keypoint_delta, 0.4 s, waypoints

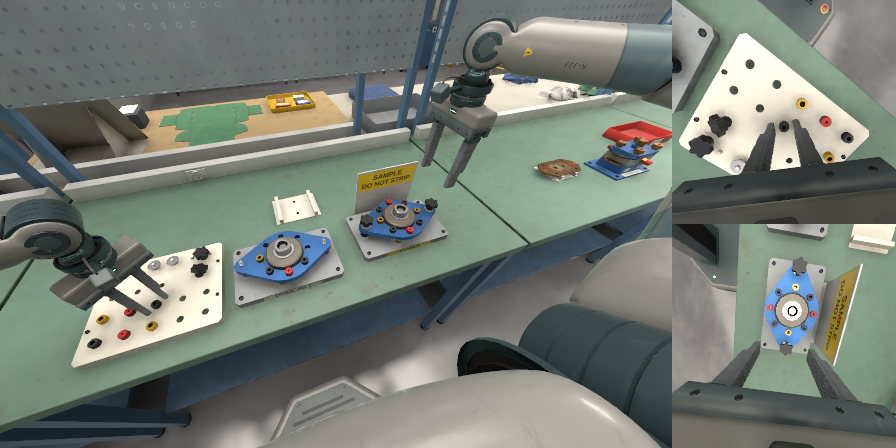R 260 334 482, 0 100 0, -32 0 95, 84. L -426 508 215, 0 100 -1, -44 -1 -90, 32. Base. Camera 528, 0 74 67, 100 0 0

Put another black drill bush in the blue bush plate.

R500500500 L500504500500501500500501500 B500500500
